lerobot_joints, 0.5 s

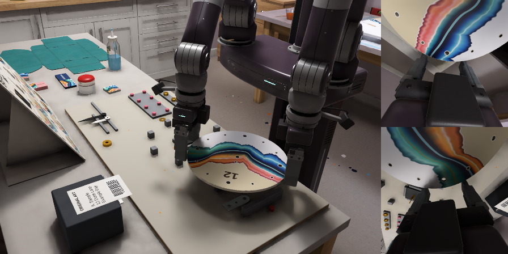R joints -37 50 10 73 -1 46 -88, 464 112 88, 2 0 -100, 81 59 2, 81. L joints 26 3 47 109 -3 21 -76, 313 315 89, -1 2 -100, -80 -60 -1, 81. Torso joints 715. Base. Camera 862 685 562, -50 -70 -51, -83 56 3
{"right_j1.pos": -37.1, "right_j2.pos": 49.7, "right_j3.pos": 9.8, "right_j4.pos": 73.3, "right_j5.pos": -1.3, "right_j6.pos": 46.2, "right_j7.pos": -88.0, "right_grip.pos": 86, "left_j1.pos": 25.7, "left_j2.pos": 2.5, "left_j3.pos": 46.9, "left_j4.pos": 109.5, "left_j5.pos": -3.0, "left_j6.pos": 20.9, "left_j7.pos": -75.9, "left_grip.pos": 86, "t1.pos": 714.6, "forward.pos": 0.0, "left.pos": 0.0, "turn_left.pos": 0.0}

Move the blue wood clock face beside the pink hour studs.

{"right_j1.pos": -30.0, "right_j2.pos": 39.4, "right_j3.pos": 15.5, "right_j4.pos": 86.7, "right_j5.pos": 0.1, "right_j6.pos": 38.0, "right_j7.pos": -93.0, "right_grip.pos": 85, "left_j1.pos": 10.3, "left_j2.pos": -0.9, "left_j3.pos": 48.0, "left_j4.pos": 114.5, "left_j5.pos": 0.0, "left_j6.pos": 17.8, "left_j7.pos": -67.3, "left_grip.pos": 85, "t1.pos": 714.7, "forward.pos": 0.0, "left.pos": -0.1, "turn_left.pos": 0.0}
